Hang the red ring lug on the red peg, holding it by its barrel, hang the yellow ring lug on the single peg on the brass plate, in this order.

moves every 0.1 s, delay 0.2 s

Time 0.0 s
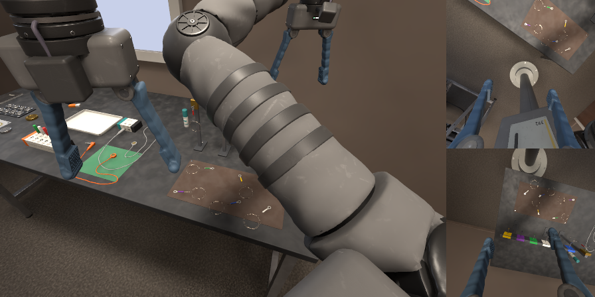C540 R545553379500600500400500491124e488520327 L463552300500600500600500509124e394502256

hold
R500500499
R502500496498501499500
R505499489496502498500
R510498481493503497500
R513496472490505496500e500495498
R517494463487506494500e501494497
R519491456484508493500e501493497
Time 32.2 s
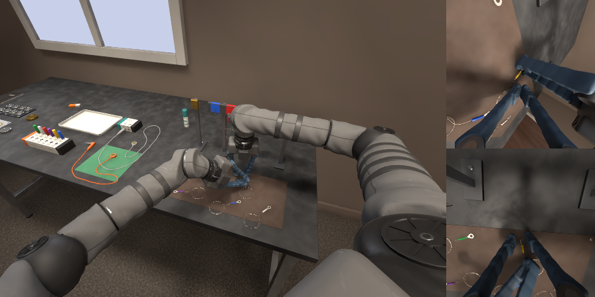C540 R515645385500600506600500492021e589577343 L519640372570564532553424538000e426591282

R501500504
hold
R501500502500499500479
R500501500
R500501500500500500500
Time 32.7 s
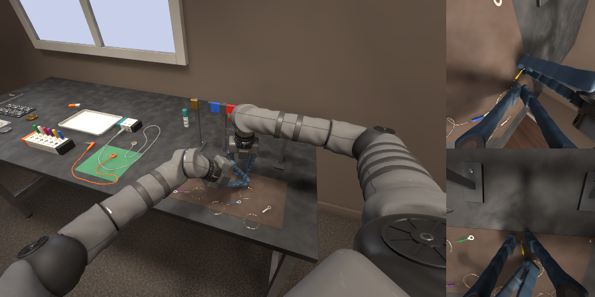C540 R515645386501600507600500492021e589577343 L519640372570564532553424538000e426591282

hold
hold
hold
hold
hold
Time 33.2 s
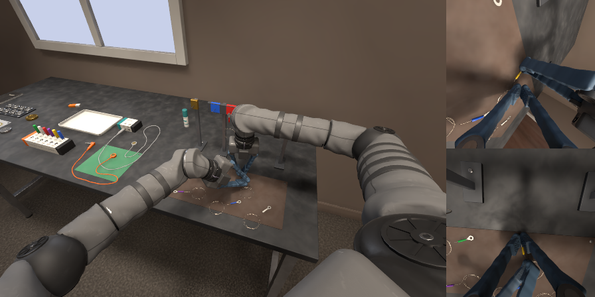C540 R515645386501600507600500492000e589577343 L519640372570564532553424538000e426591282

hold
hold
hold
hold
hold
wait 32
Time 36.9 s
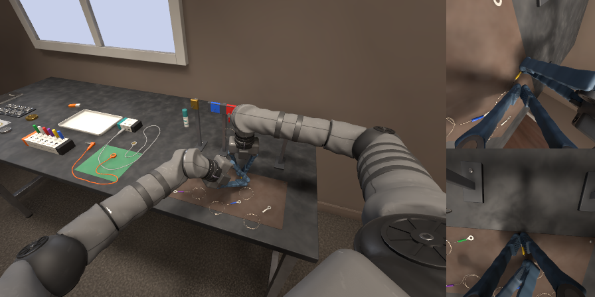C540 R515645386501600507600500492000e589577343 L519640372570564532553424538000e426591282

hold
hold
hold
hold
hold
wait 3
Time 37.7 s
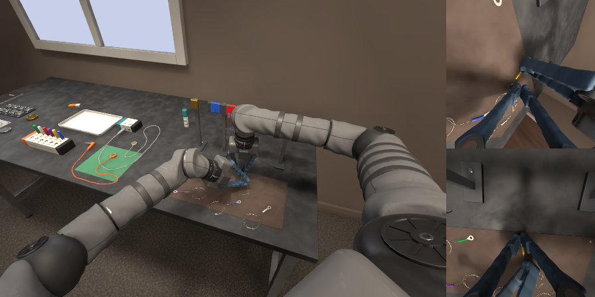C540 R515645386501600507600500492000e589577343 L519640372570564532553424538000e426591282

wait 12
L486494494500500500521
L472488488500499499500
L463484486497495497500
R499500500501500500500 L466485488494492495500
R500500499503499502500 L471485491492489493500
R499499498505497504500 L472484493491488493500
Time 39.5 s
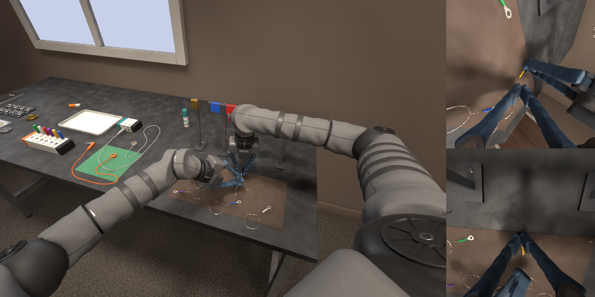C540 R515645386500600507600500492000e589577343 L510636368570564534550424541015e414591279

R498497498507496507500 L472483493491487492500
R498496497510495509500 L473482495491487492500
R497494497513494511500 L474482496491487491500
R497492496515493512500 L475482496490488491500
R496490497517492513500 L475481497490488491500
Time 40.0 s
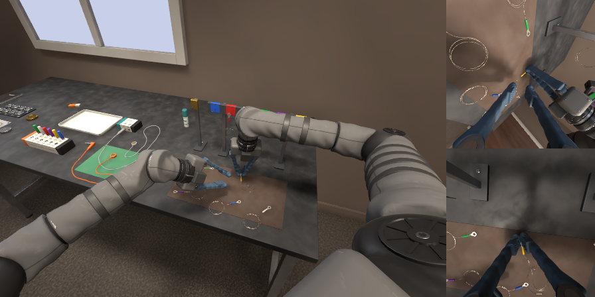C540 R514644385492598516600508497000e596576338 L498629365570561539532426558021e401591273

R495488497518492514500 L475481498491488491500
R495487497518492514500 L476480499491488491500
R494486497518492514500 L477480499491488491500
R494485498518493513500 L478480500491489491500
R494484498519493513500 L479480501491489491500
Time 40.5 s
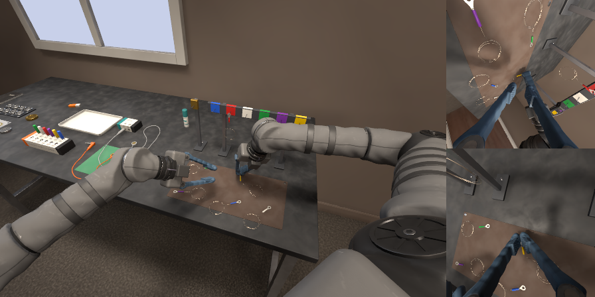C540 R513640384471588538596526513000e610570329 L487621364570557543510432572021e393590267

R494482498520493512500 L480480502491489491500e490501491
R494482498520493512500 L481480503491488490500
R493481499520494512500 L482481503491488490500
R493481499520494512500 L482481504491488490500
R492481499520494511500 L484481504491489490500
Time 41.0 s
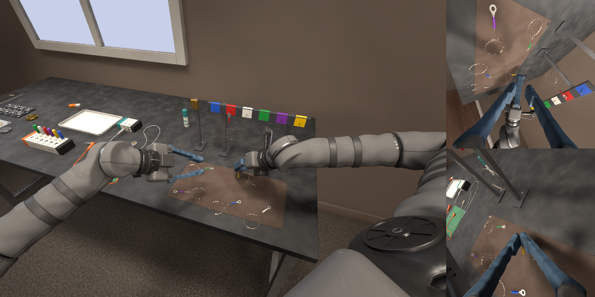C540 R510633383453568556588536531000e617562322 L478612365570553548488442581021e388590263

R492480499521494511500 L485481505491489490500
R490479500521495511500 L486482506491489489500
R490478500521496511500 L488482507491489489500
R489477500522496511500 L489484507491490489500
R488477500522497511500 L490484507491490489500
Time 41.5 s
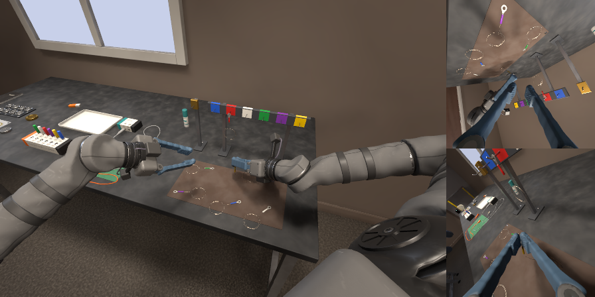C540 R507625383439540568579538549000e619561320 L471604367569550553467457584021e386590261

R487477500522497511500 L492486507491490489500
R485475501520498510500 L493486508491489489500
R478466502515498507500 L495488509491489489500
R469457503508499504500 L496488509491490488500
R460450504 L498490509491490488500
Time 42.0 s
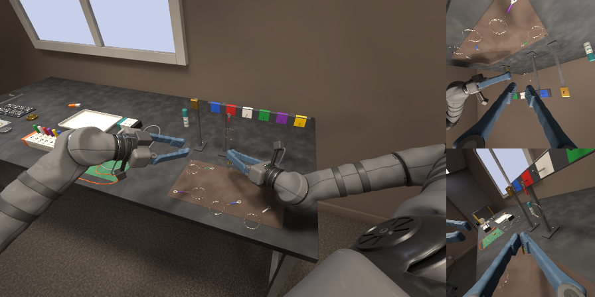C540 R501615383432509573571532563000e617569322 L468598370568546557448476582021e386590261

R457450504 L500491509492490488500
R459456504 L501493509493491490500
R465463504e479512518 L502494509494493491500
R472472503 L505496510
R479478503 L508497511498498497500
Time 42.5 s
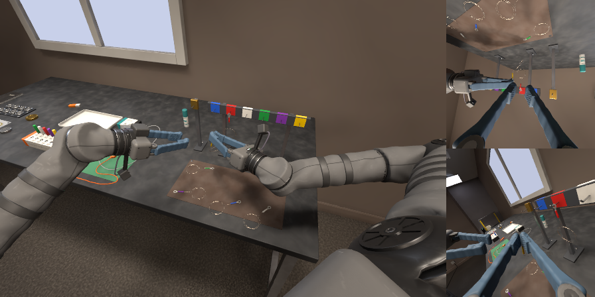C540 R485595385432504573570531564000e610575328 L467594374567542561434495575021e388591263

R485486502 L508498510
R490491501 L506499508
R494495501
L502501502
R499498500
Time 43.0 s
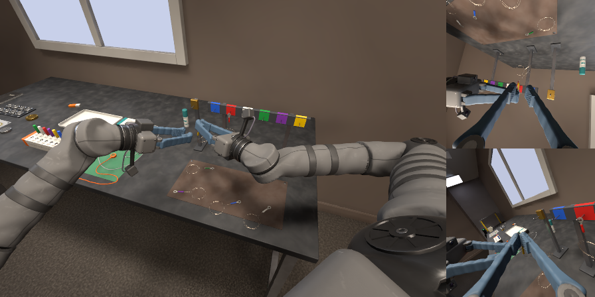C540 R477587386431504573570531564000e605577332 L470593378567541562432500574021e391590266

R500499500
hold
hold
L503502503498499498495
L507504505495498497500
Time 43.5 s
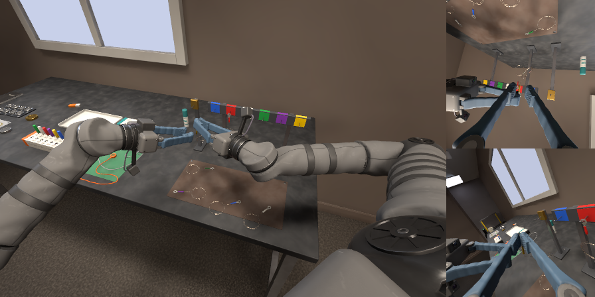C540 R477587386431504573570531564000e604577332 L470593378567541562432500574021e391591266

L512506509493497495500
L514507510493497495500
L513508510495498496500
L511507509
L507505507
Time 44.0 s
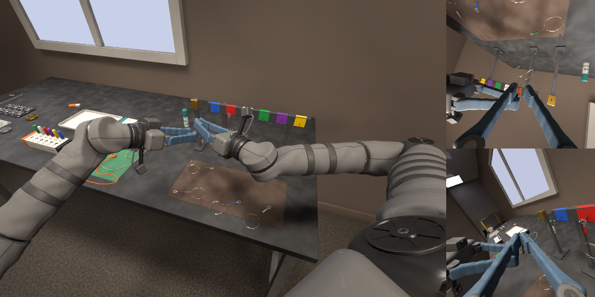C540 R477587386432504573570531564000e604577332 L474595381568542561430510571016e396591269

L505503505
hold
hold
hold
L500500500500500500484
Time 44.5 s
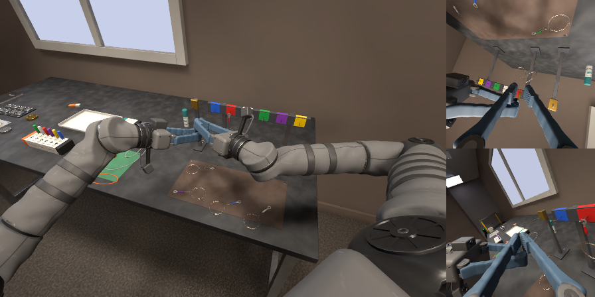C540 R477587386431504573570531564000e604577332 L477597384568542560430511571016e398591271

hold
hold
hold
hold
hold
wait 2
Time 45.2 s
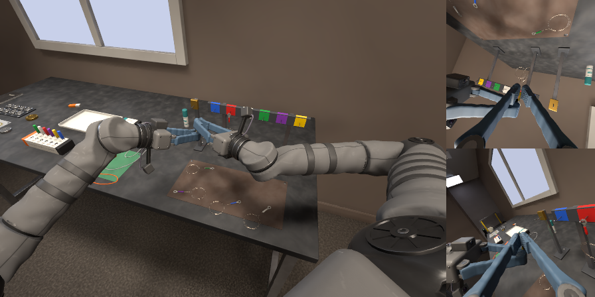C540 R477587386431504573570531564000e604577332 L477597383568542560430511571003e398591271

hold
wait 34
R500500499500500500510
R500500499500500500509
hold
R501500500
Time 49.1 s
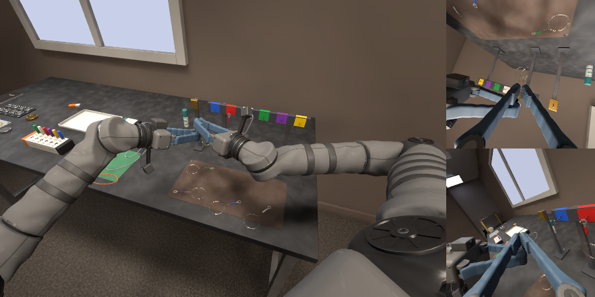C540 R477587386431504573570531564008e604577332 L477597384568542561430511571003e398591271

hold
R501496501
R502491502
R503486504
R506484507
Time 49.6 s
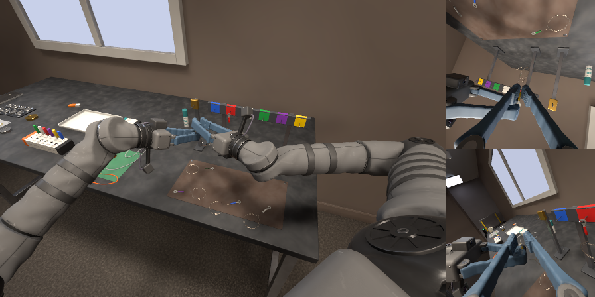C540 R477586386431504573570531564015e605576332 L476597384568542560430511571003e398591271

R509489513
R514497520
R515509523
R513520522
R508530517
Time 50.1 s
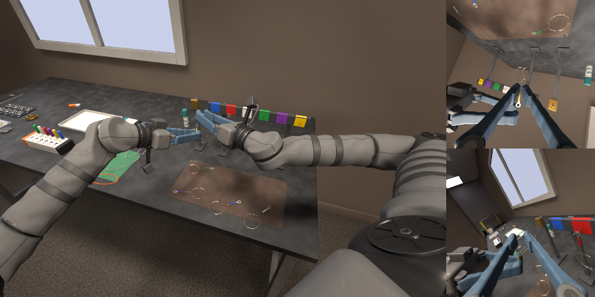C540 R481582392431504573570531564015e608572330 L477597384568542560430511571003e398591271

R503535512
R498537504
R496537498
R493536492
R493535489
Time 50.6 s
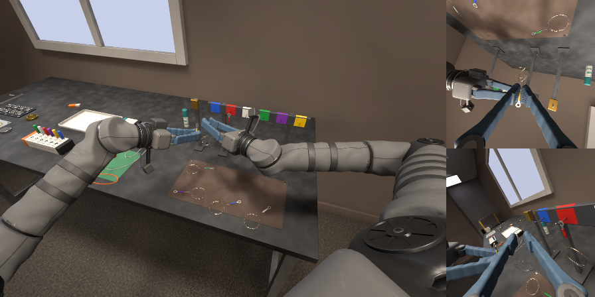C540 R482597396431504572570531565015e607578330 L477597384568542560430511571003e398591271

R489532485
R486528482
R484521482e487519502
R485513483
R488506487
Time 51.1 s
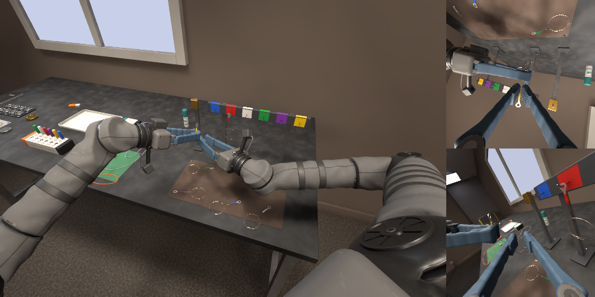C540 R478610390431504573570531564015e602587329 L477597384568542560430511571003e398591271

R492502491
R500501496
R509502500
R521503500
R531503498
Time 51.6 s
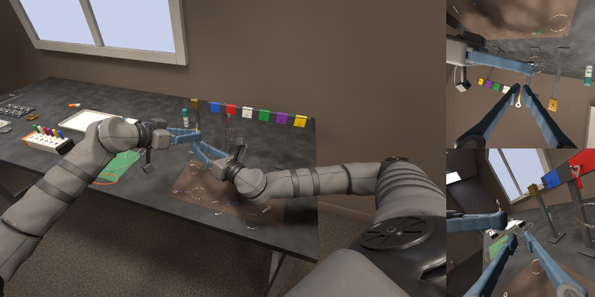C540 R476611387432504573570531564015e601589330 L477597384568542560430511571003e398591271

R532502496
R526501496
R516500497 L500500500
hold
hold
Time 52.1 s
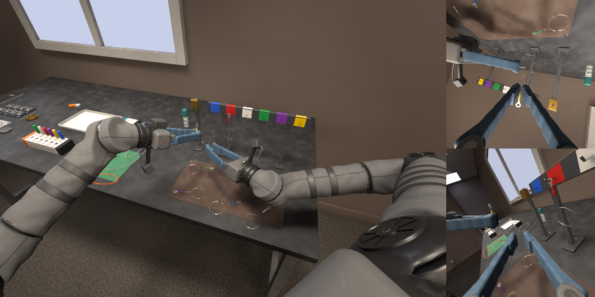C540 R487612386431504573570531564015e609582326 L476597384568542560430511571003e398591271

R501500500
hold
hold
hold
hold
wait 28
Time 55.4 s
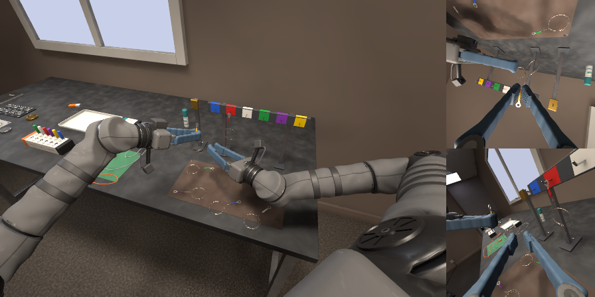C540 R488612385431504573570531564015e610581325 L477597384568542560430511571003e398591271

hold
hold
hold
hold
hold
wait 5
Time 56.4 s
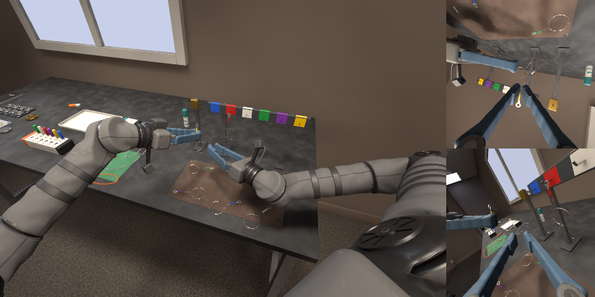C540 R488612385431504573570531564015e610581325 L477597384568542560430511571003e398591271

hold
hold
hold
hold
hold
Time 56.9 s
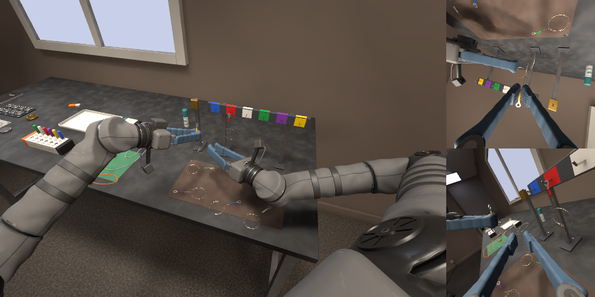C540 R488612385431504573570531564015e610581325 L477597384568542560430511571003e398591271

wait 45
R502500493 L495499506500497501500
R505499484 L490498513500493502500
R509497474 L483496523501488503500
R513494469 L479496530501484504500
R518491468 L478497535502482504500
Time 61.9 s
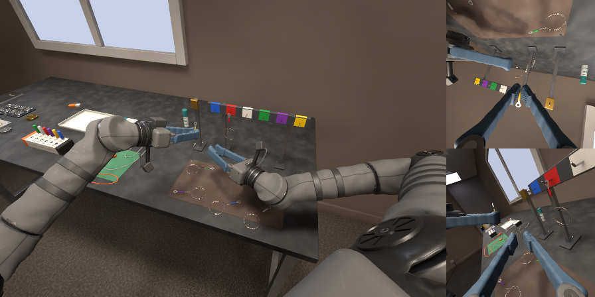C540 R489612381431504573570531564015e611580324 L474596387563543565426510566003e399589272

R521489470 L480497537502481505500
R521488475 L485500537502480505500
R519489481 L489500536502480505500
R514491487 L494501532502482504500
R510494492 L497502527502485503500
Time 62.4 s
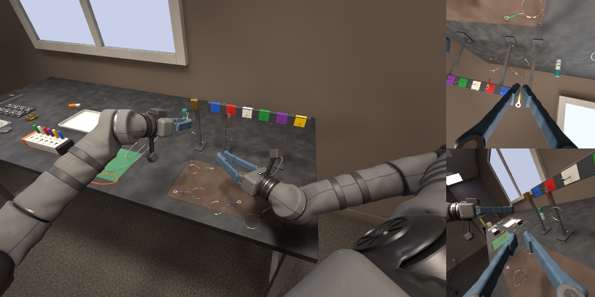C540 R497607369432504573570531564015e617569321 L466596402541545580410503544003e404585277

R505497496 L500503521502490502500
L501503517
R501500499 L502503512
L502502508
L501501505
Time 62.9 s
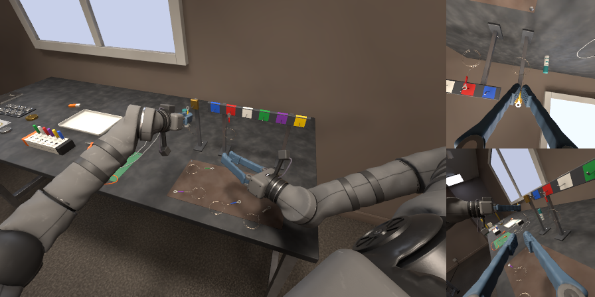C540 R500606367431504573570531564015e619565320 L466597412528544585405500532003e413584281

L501500503
hold
hold
hold
hold
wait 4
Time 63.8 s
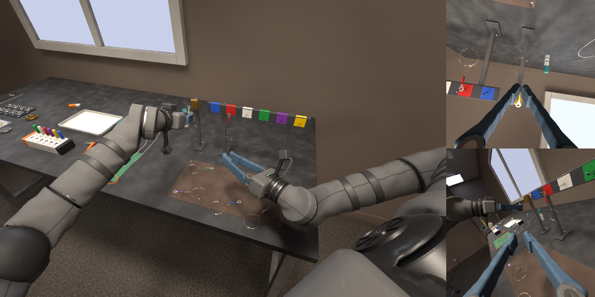C540 R500606367431504573570531564015e619565320 L466597413528544585405500532003e414583282

L501502502
L502503503
L502505505
L502505505
L502505505
L503504505
L502504505
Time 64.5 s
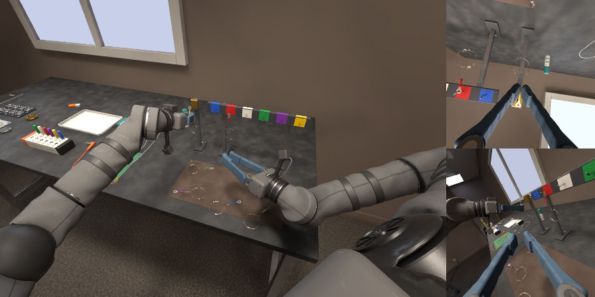C540 R500606367431504573570531564015e619565320 L467599415528544585405500532003e417583283

L501503506503499499500e504502501
L501502507507499498500e502506499
L502502507509500497500
L502501507509500497500
L502500506508500497500
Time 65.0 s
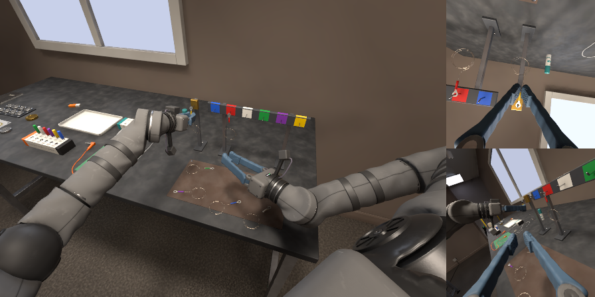C540 R500606367431504573570531564015e619565320 L468600417528538588405499531003e418585283

L502500505507500498500
hold
hold
hold
hold
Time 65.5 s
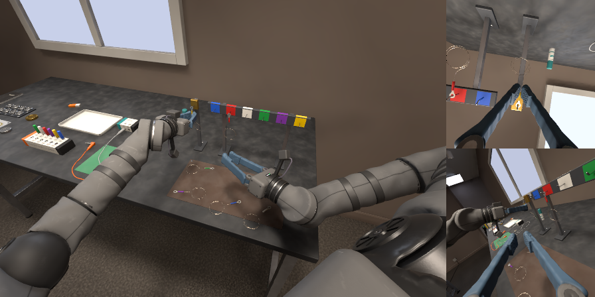C540 R500606367431504573570531564015e619565320 L468600419530530591405499531003e420588282

L501500500500500499519
hold
hold
hold
hold
hold
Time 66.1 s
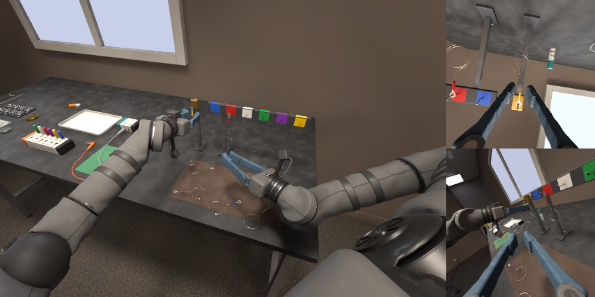C540 R500606367431504573570531564015e619565320 L468600419530529591405500531025e420589282

L499500499
L498500495
L496500490
L493499481
L489496475
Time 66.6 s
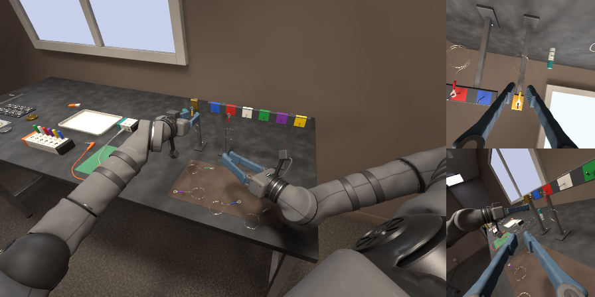C540 R500606367431504573570531564015e619565320 L468600418530529591405500531025e419590281

L482491470
L475486468
L469481465
L467480464
L470482467
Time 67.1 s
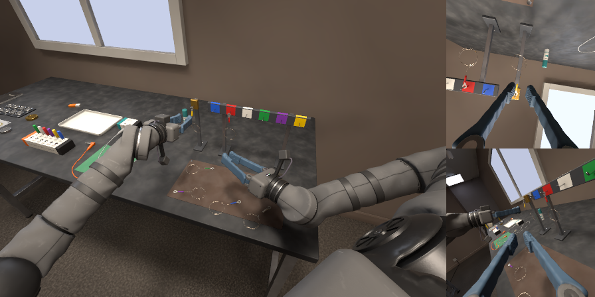C540 R500606367431504573570531565015e619565319 L460596406529529591405500531025e405595273

L476486474
L484490482
L490494489
L494497494
L497498497
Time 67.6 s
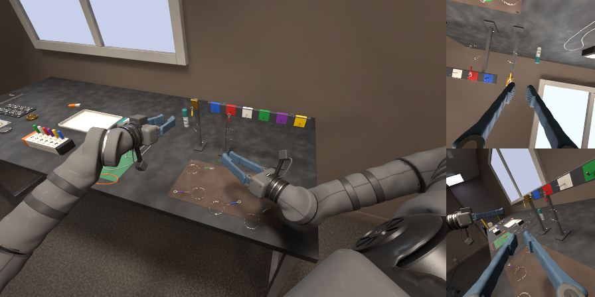C540 R500606367431504573570531564015e619565320 L450590395529529591405500531025e393595265

hold
hold
hold
hold
hold
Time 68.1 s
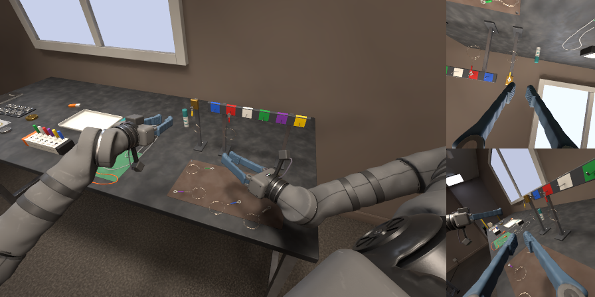C540 R500606367431504573570531564015e619565320 L449589394530529591405500531025e392595264

hold
hold
hold
hold
hold
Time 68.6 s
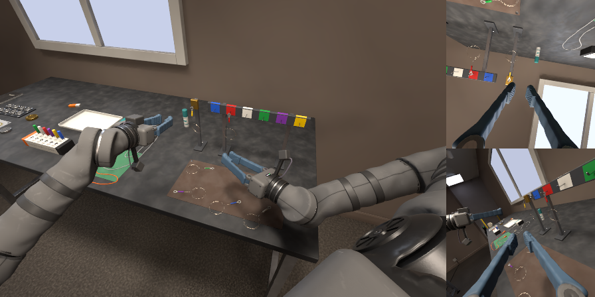C540 R500606367431504573570531564015e619565320 L449589394530529591405500531025e392595264

done
